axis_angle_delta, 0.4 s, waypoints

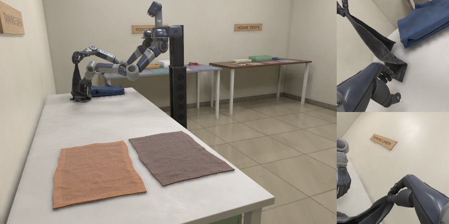R 706 -139 1097, 42 48 -77, 50 58 64, 0, tips 18 42 126, 22 55 127, 9 57 128, -13 47 121, -28 49 109. L 642 96 882, 12 6 -99, -40 92 0, 42, tips 15 -18 124, 21 -75 125, 4 -75 125, -12 -76 122, -28 -78 109. Base. Camera 560 2162 1301, -25 -93 -28, -96 27 -3

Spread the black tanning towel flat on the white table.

right position: 0.1 -1.7 0.2; rotation: 0.02 -0.04 1.00 0.4; thumb: 0.4 4.7 -2.8; index: -0.4 -2.7 -1.4; middle: -0.5 -1.8 -1.0; ring: 0.0 0.0 0.0; little: 0.1 0.0 0.0
left position: 2.2 -2.8 -1.4; rotation: -0.13 -0.67 -0.73 0.7; gripper: 4.2; thumb: 0.0 0.0 0.0; middle: 0.0 0.0 0.0; ring: 0.0 0.0 0.0; little: 0.0 0.0 0.0
base: 0.0 0.0 0.0
